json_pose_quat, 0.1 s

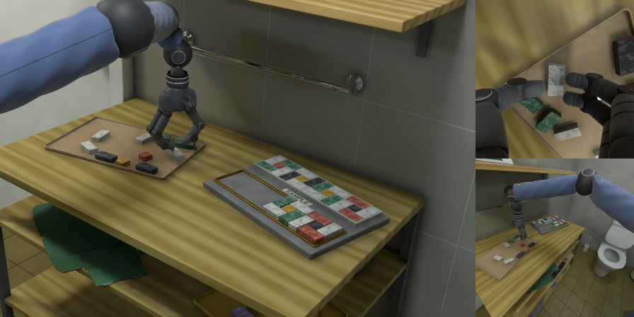R 962 -136 39, -1 0 -100, -95 31 1, 26, tips 0 -25 159, 15 23 161, -15 23 160. Base. Camera -149 -1284 793, 69 57 -44, 66 -75 5
{"arm": {"position": [0.962, -0.136, 0.039], "rotation": [0.002, 0.589, -0.808, -0.003], "gripper": 0.026, "thumb": [0.000, -0.025, 0.159], "index": [0.015, 0.023, 0.161], "middle": [-0.015, 0.023, 0.160]}, "base": [0.000, 0.000, 0.000]}

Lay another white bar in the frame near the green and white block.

{"arm": {"position": [0.962, -0.135, 0.038], "rotation": [0.000, 0.588, -0.809, -0.003], "index": [0.015, 0.023, 0.160]}, "base": [0.000, 0.000, 0.001]}
